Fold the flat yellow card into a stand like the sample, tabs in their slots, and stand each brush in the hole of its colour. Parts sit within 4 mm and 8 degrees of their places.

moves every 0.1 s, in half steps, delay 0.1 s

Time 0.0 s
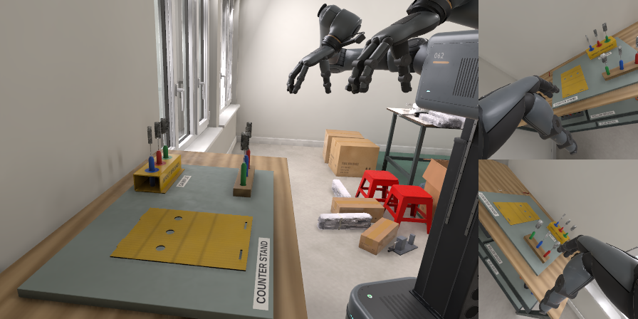C519 R557522494500600500402500479096t517487622i529606624m506607625r482607621e602498583 L569509402500600501598500521096t517513622i529394623m506393625r482393621e664499361

hold
R500494500 L500494500
R500480500e500482500 L500480500e500482500
R500466500e500464500 L500466500e501462502
R503460500e501456502 L501458502e503456500
R503464500e501462502 L503464500e502464499
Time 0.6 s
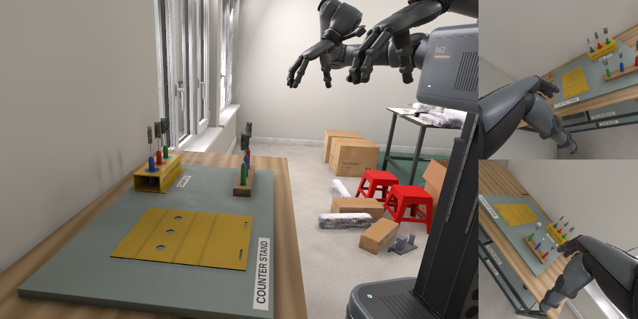C519 R557516494500600500402500479096t517487622i529606624m506607625r482607621e602494583 L569504401500600501598500521096t517513622i529394623m506393625r482393621e664495362

R500476500e500476500 L500476500e500476500
hold
hold
L500502500
hold
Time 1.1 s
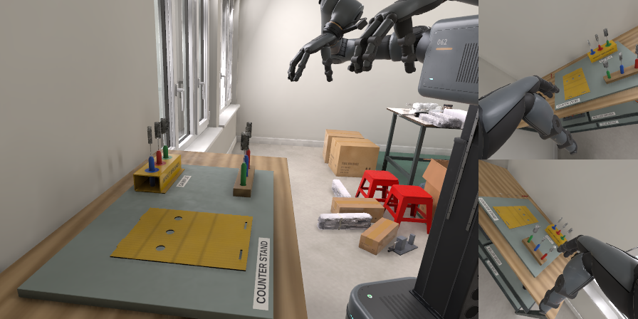C519 R557512494500600500402500479096t517487622i529606624m506607625r482607621e602489583 L569500402500600501598500521096t517513622i529394623m506393625r482393621e664490362

hold
B500500502
B502500510
B504500523
L500500497 B506500537
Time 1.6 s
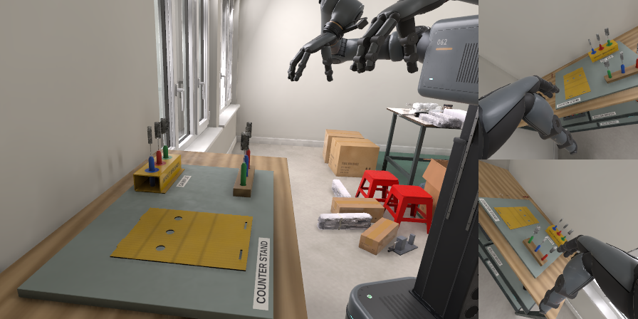C519 R557512492500600500403500477096t517487622i529606624m506607625r482607621e601489582 L570500400499600500597500523096t517513622i529394623m506393625r482393621e665490361

R500500494 B508500548
B510501556
L502500496 B512501564
R500500497 B513501570
L502500499 B513501574
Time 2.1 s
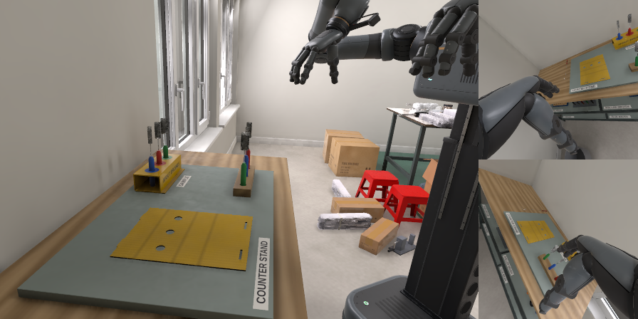C519 R554512462500600500409500458096t517487622i529606624m506607625r482607621e581489562 L586500375499600500591500542096t517513622i529394623m506393625r482393621e685489357

B514501576
B514501577
B513501575
B512501571
B512501564
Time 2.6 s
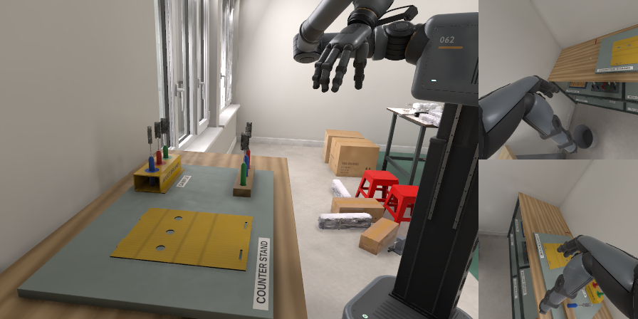C519 R561512421500600501425500434096t517487622i529606624m506607625r482607621e558489524 L616500346499600500575500566096t517513622i529394623m506393625r482393621e717489358

B511501557
B509501547
L497500503 B507500537
R498498504 B504500525
B502500513
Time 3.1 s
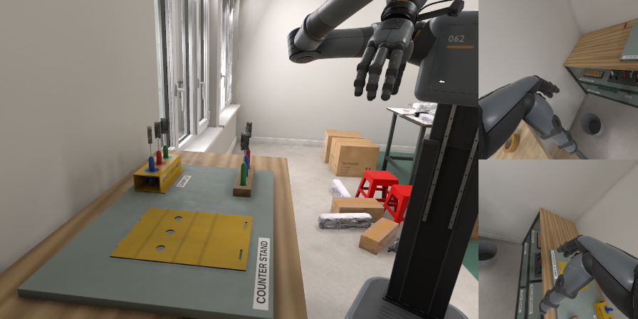C519 R571512396500600501438500421096t517487622i529606623m506607625r482607621e549489494 L639500333499600500562500579096t517513622i529394623m506393625r482393621e738490364

R498500507 L498498504 B502500501
R498500504 B505500490
B510500478
R496502498 L493502498 B515500466
B520499455
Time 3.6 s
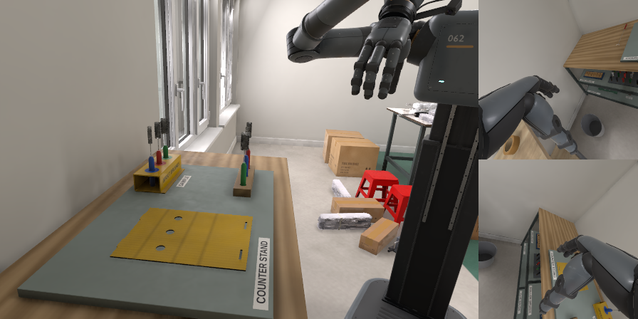C519 R567512398499600500436500423096t517487622i529606624m506607625r482607621e547489493 L634500332499600500564501577096t517513622i529394623m506393625r482393621e735490361

R494502500 B525499446
R494500502 L496498501 B529499440
B532498434
L498500501 B534498426
R498502501 B536497422
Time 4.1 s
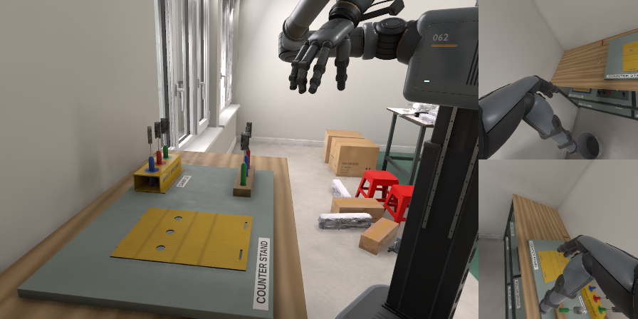C519 R541512412500600500421500439096t517487622i529606624m506607625r482607621e543489509 L592500334499600500579500562096t517513622i529394623m506393625r482393621e700490341

L497500503 B537497421
R498500504 B538497421
B537497423
B536497425
B534497429
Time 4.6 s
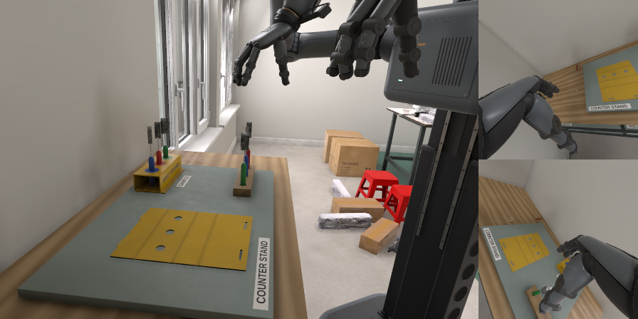C519 R513512441500600500406500465096t517487622i529606623m506607625r482607621e543489533 L538500351500600501593500536096t517513622i529394623m506393625r482393621e644490326

B531498436
B528498444
B524498452
R503498497 B520499460
L504498499 B515499471
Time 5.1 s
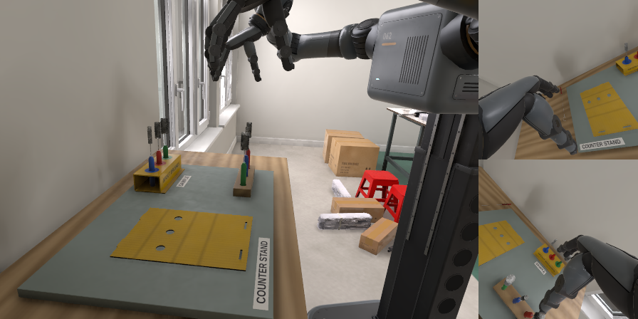C519 R497512468500600500401500487096t517487622i529606623m506607625r482607621e549489552 L501500375500600500599500514096t517513622i529394623m506393625r482393621e597490327

L505498496 B510499481
R505498496 B504499491
L507498496
L506498498
hold
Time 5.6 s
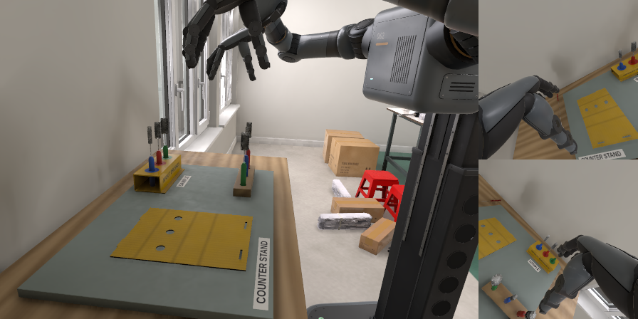C519 R495512473500600500400500491096t517487622i529606624m506607625r482607621e550489556 L495500380500600500600500509096t517513622i529394623m506393625r482393621e585490329

hold
hold
Rt502501501i500501499 B500500500
Rt527518503i501510496m500506499r500502499
Rt554547493i502519490m500519496r499511496
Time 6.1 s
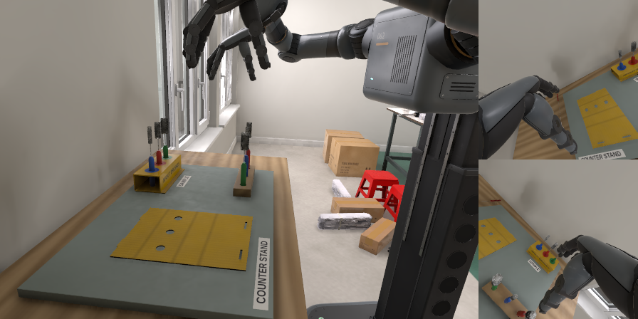C519 R495512473500600500400500491096t518488622i529606623m506607625r482607621e550489556 L495500380500600501600500509096t517513622i529394623m506393625r482393621e585490329

Rt558576474i504531478m500530490r498524488
Rt529590456i503528477m500536481r497528483
Rt494575458m500523485
Rt479545474m500512490r499513490
Rm500507493r499509491
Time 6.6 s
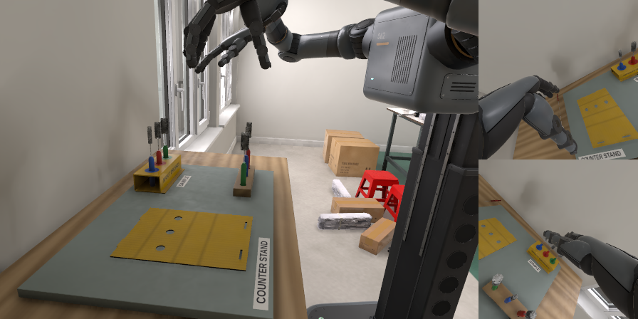C519 R495512473500600500400500491037t574591580i533641598m506647607r479636604e550489556 L495500380500600501600500509096t517513622i529394623m506393625r482393621e585490329

Rt489507497
Rt494504498 Lt502499500i500499499
Lt527482503i501490496m500494499r500498500
Lt554453493i502481490m500481496r499489496
Rt501500500 Lt558424474i504469478m500470490r498476488
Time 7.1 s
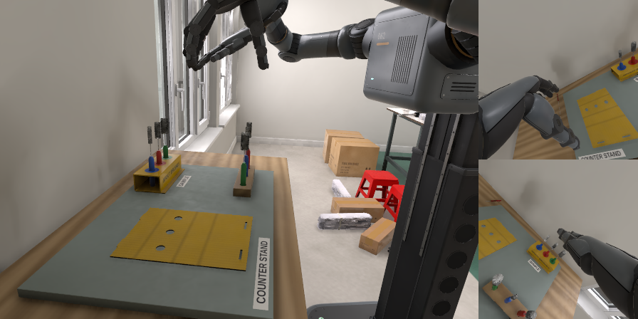C519 R495512473500600500400500491028t559603574i533642597m506652602r478644597e550489556 L495500380500600501600500509096t531505624i530389621m506390624r482392621e585490329

Lt529410456i503472477m500464481r497473484
Rt499500500 Lt494425458m500476485r497476482
Rt497501500 Lm500487489
Lt485483491i500499499m500497497r499493493
Rt496502500 Lt494495498i498513510m500505503r500499499
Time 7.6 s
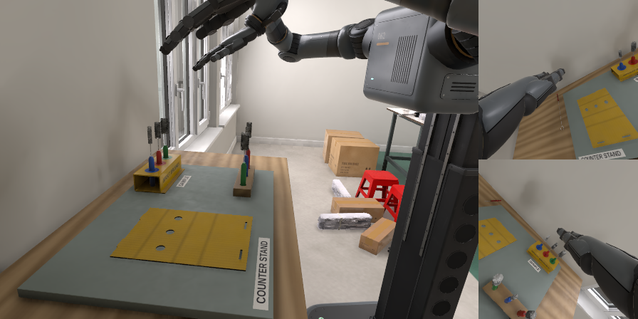C519 R495512473500600500400500491028t559603574i533642597m506652602r478644597e550489556 L495500380500600501600500509031t566402576i533358597m506351606r479359600e585490329

Rt499500500 Lt500501501i496537516m500527513r502515510
Rt501500500 Lt501503503i495550508m500548511r504539515
Li496545498m500551500r505548508
Lt503504502i498526494m500536495r504545496
Li499510497r502528492
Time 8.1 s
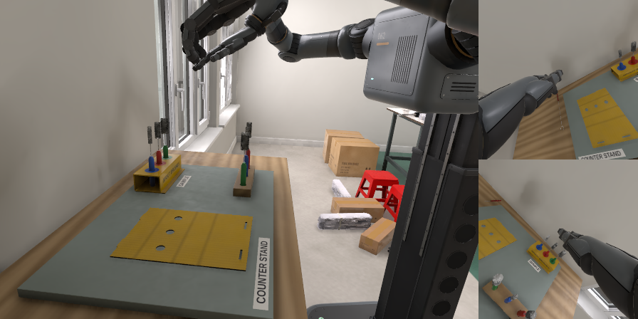C519 R495512473500600500400500491028t558603574i533642597m506652602r478644597e550489556 L495500380500600501600500509000t565403578i528412608m506403615r483401613e585490329

Lt502502501i500504498m500508498
Lm500504498
hold
R503502495496500498500
R508506488490502495500
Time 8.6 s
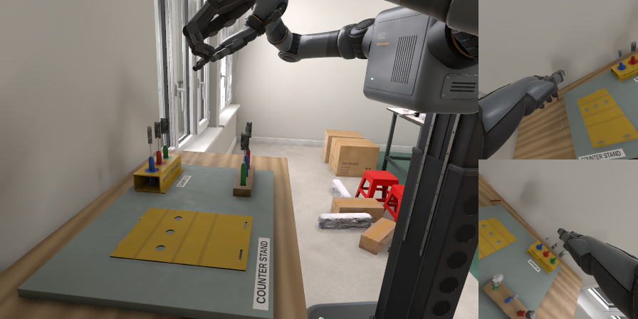C519 R495512473500600500400500491028t558603574i533642597m506652602r478644597e550489556 L495500380500600501600500509000t567405580i527419605m506415611r484421606e585490329

R514510480484502490500e502506499
R521512469476504484500e502506499
R526512459468508478500e502514499
R532512451461510470500e503518500
R539508445453514464500e506520500
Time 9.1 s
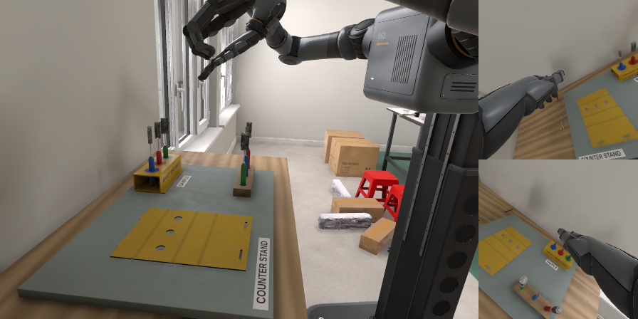C519 R501515464514596478401513494028t558603574i533642597m506652602r478644597e550491556 L495500380500600501600500509000t567405580i527419605m506415611r484421606e585490329

R543500439448518458500e507524502
R541488438443522449500e507526499
R539476438439528439500e508528501
R530464440437534430500e511532501
R518452447434540420500e514536501
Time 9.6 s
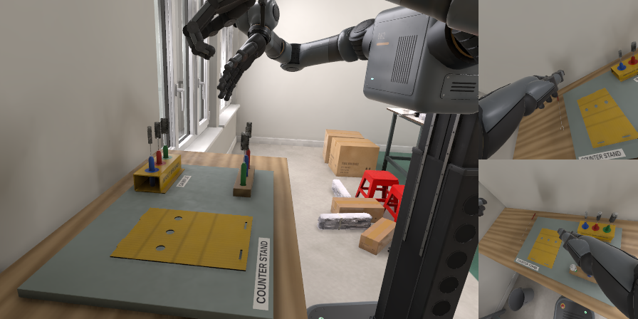C519 R513511445541557429417556497028t558603574i533642597m506652602r478644597e552498556 L495500380500600501600500509000t567405580i527419605m506415611r484421606e585490329

R503440458433544410500e517536501
R481434472435546400500e517536501
R458432488436548392500e518536500
R437438504436548383500e518536500
R419446517437546378500e518532500
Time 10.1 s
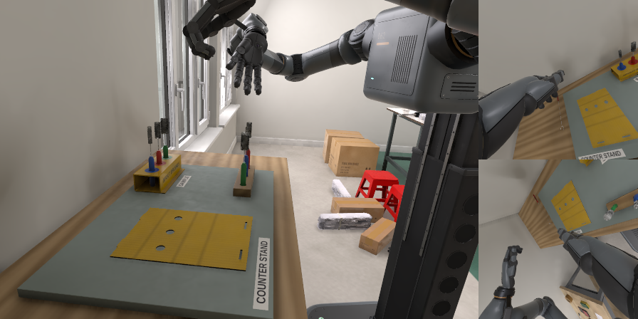C519 R507491436513471405487594469028t558603574i533642597m506653602r478644597e556507556 L495500380500600501600500509000t567405580i527419605m506415611r484421606e585490329

R409458529438542374500e514526498
R404470536439536371500e510518499
R405482537440530369500e504510499
R415496534441526371500e500504497
R429506525443520372500e497500497
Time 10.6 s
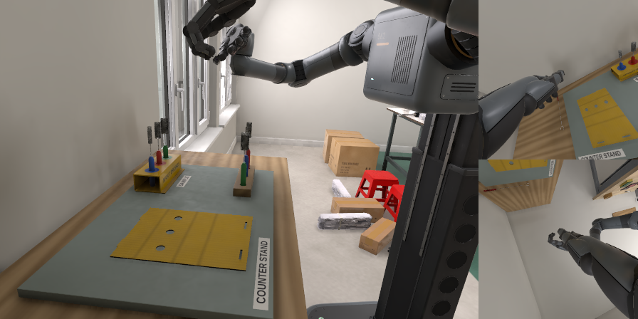C519 R479482446430461440553528420028t558603574i533642597m506653602r478644597e559512555 L495500380500600501600500509000t567405580i527419605m506415611r484421606e585490329

R444516514444516374500e492492497
R457526505448512376500
R473534497452510380500
R488542489456512385500
R504550486464512388500
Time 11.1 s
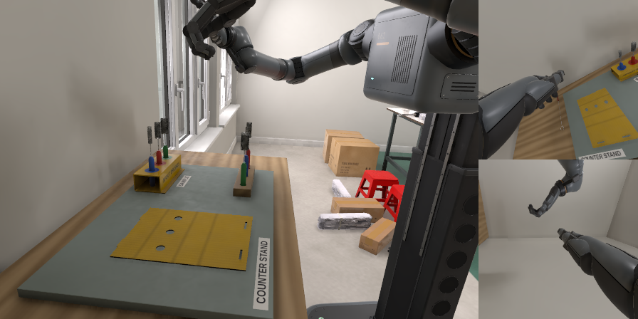C519 R466492449418535454515437424028t558603574i533643597m506653602r478644597e556509555 L495500380500600501600500509000t567405580i527419605m506415611r484421606e585490329

R515560487470514391500
R524566495479520399500
R532572507491522410500e498474510
R532570522504524428500e500464516
R529562533511524446500e505472515
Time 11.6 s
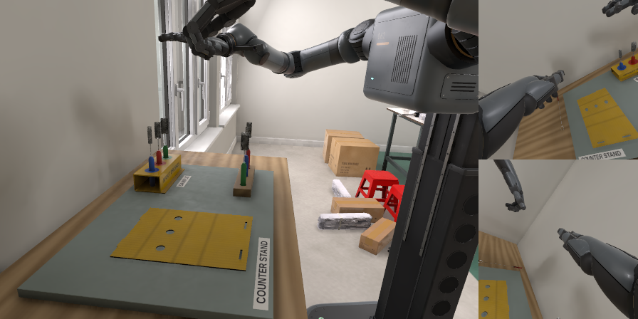C519 R473511448468582453440444443028t558603574i533643597m506653602r478644597e554504555 L495500380500600501600500509000t567405580i527419605m506415611r484421606e585490329

R527554540517522459500e507476515
R524546543521520469500e507478515
R520538541520518477500e506478513
R516530537515516484500
R511520531514512488500
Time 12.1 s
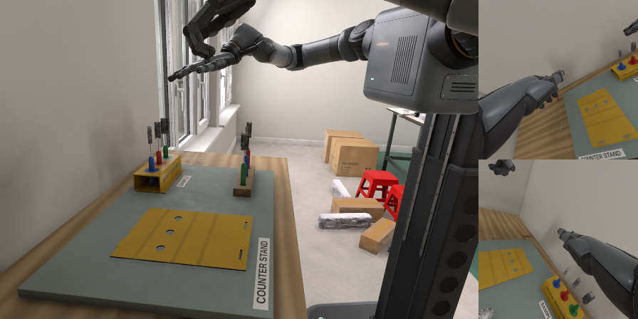C519 R480525460489595471415476453028t558603574i533643597m506653602r478644597e556497560 L495500380500600501600500509000t567405580i527419605m506415611r484421606e585490329

R508516522509508492500
R505508512505504496500
hold
hold
hold
R513506491503500500500 L493512501i500506496m500506496r500506495
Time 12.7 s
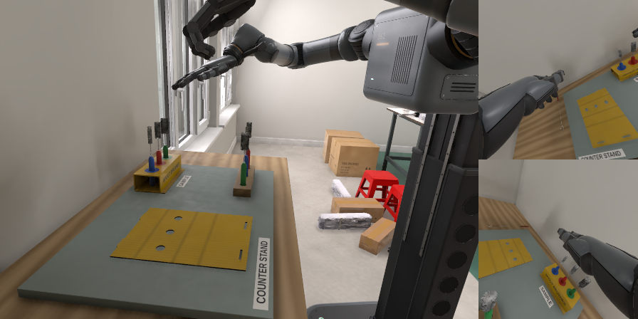C519 R482528464493597476412483456028t558603574i533643597m506653602r478644597e557496561 L495500380500600501600500509000t567405580i527419605m506415611r484421606e585490329

R530514479504500502500 L483530504497502500500t499499500m500507495r501507495
R549526465508502503500 L468552506492504499500t498499499i500506496m500507496
R566534451510504505500 L457572508492506499500t496498499i500505498m500506497r500505498
R577540442510504505500 L450584512492506499500t501500500i500503500m500503501r500502500
R581542441512504505500 L448588513489506499500m500501501r500501501
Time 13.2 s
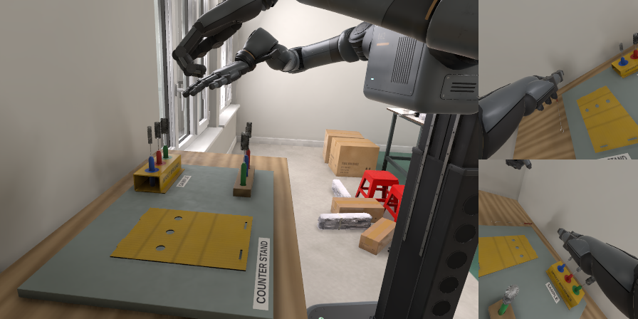C519 R492533457490598482411483457028t558603574i533643597m506653602r478644597e556501558 L489511381500600496600500506000t565404579i527426600m506423606r485428601e581494331

R582542439512504505500 L448590513487506500500
R582542439512504505500 L448592513490506501500
R582544442512504505500 L447590512490506501500
R578546443511504504500e479544433 L447590512489506499500
R562554446507500502500e487538440 L445590513489506499500
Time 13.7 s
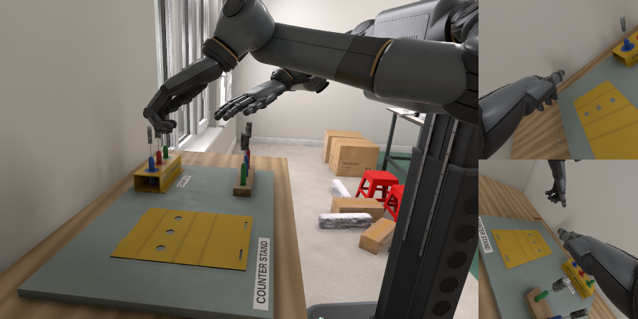C519 R514545441484599493410483459028t558603574i533643597m506653602r478644597e550516544 L474535384501599485600499501000t567405580i527427601m506424607r485429602e572504339

R542566451503496500500e498536454 L446592515490506501500
R520582459497494497500e509534474 L446592515489506502500
R502590466493490495500e516528488 L446592515489508502500
R492596470491488492500e519526494 L446592515490508501500
R489596469491490492500e516524491 L446590515490506501500
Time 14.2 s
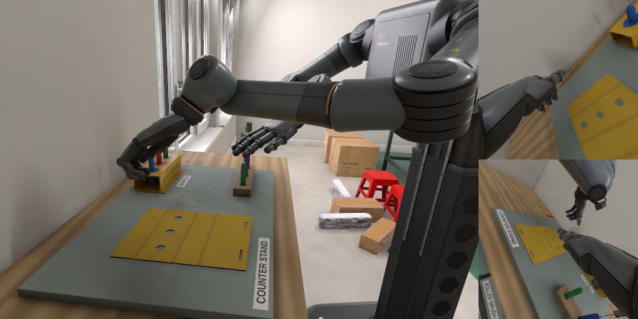C519 R523564428485599494412484456028t558603574i533643597m506653602r478644597e551525533 L460560388501597474600498495000t567405580i527427601m506424607r485429602e563512352

R484590463490490495500e513524481 L450590512490504501500
R478582456490492495500e508524469 L455586510492506499500
R467568447493494495500e498520452 L468580506494504500500
R458552436e492516436 L478566506
R452534433e488510428 L489548502500500503500
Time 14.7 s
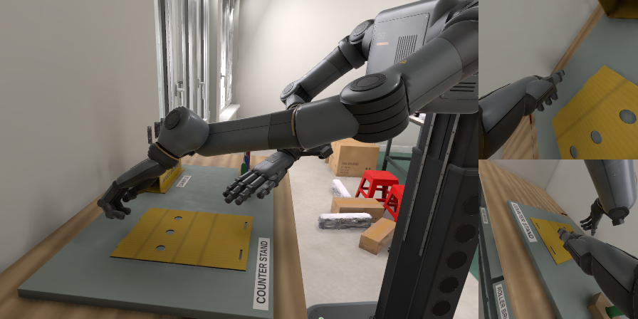C519 R519588417491599486415485449028t558603574i533643597m506653602r478644597e553532525 L447583391501594466599496490000t567405580i527427601m506424607r485429602e554517371

R452524436e487504430 L494528500
R453514443e489498435 L499514498
R458508452e491494444
R466502466
R477500480
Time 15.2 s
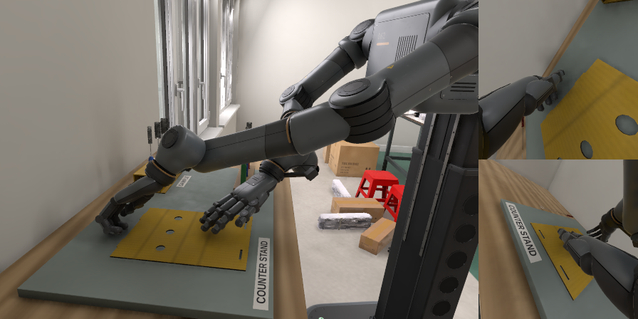C519 R507595400492599486415486449028t558603574i533643597m506653602r478644597e549532506 L445590391499594466599497490000t567405580i527427601m506424607r485429602e553519378

R489500491
hold
hold
hold
R500500500 L500498500
R502504499 L499496498
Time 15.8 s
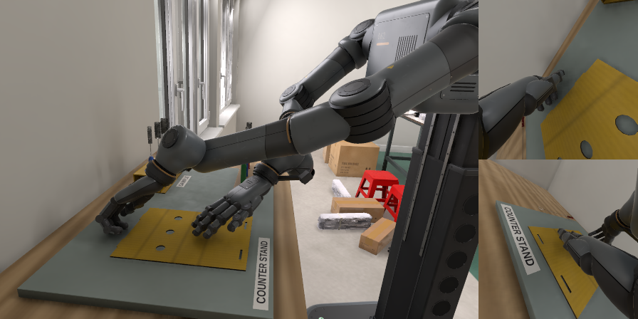C519 R504595397491599485415485449028t558603574i533643597m506653602r478644597e549532503 L445590391499594466599497490000t567405580i527427601m506424607r485429602e553519378

R504508499 L497496497
R504508499 L499502498
R503506500 L500506500
R503504500 L500508500
R502504499 L500508500
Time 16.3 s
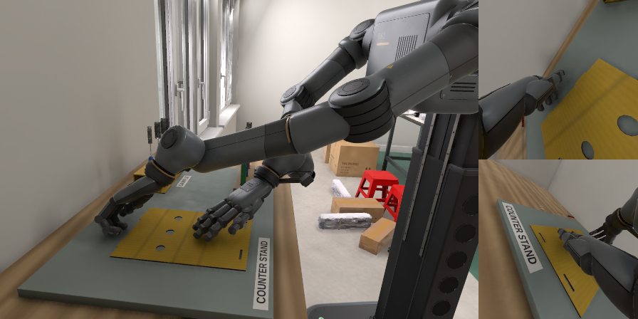C519 R505597397491599485415485449028t558603574i533643597m506653602r478644597e550533502 L445590390499594466599497490000t567405580i527427601m506424607r485429602e552519378

R502502499 L501508502
L500508500
L500500500
hold
hold
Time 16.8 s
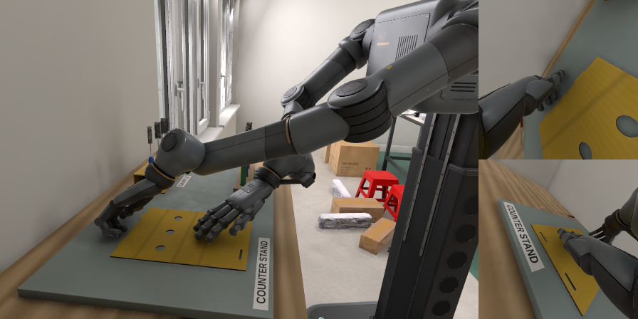C519 R505597397491599485415485449028t558603574i533643597m506653602r478644597e550533502 L445592390499594466599497490000t567405580i527427601m506424607r485429602e552519379

hold
hold
hold
R500516500 Li500499501
R499532498498502501500
R500534500 L500502500
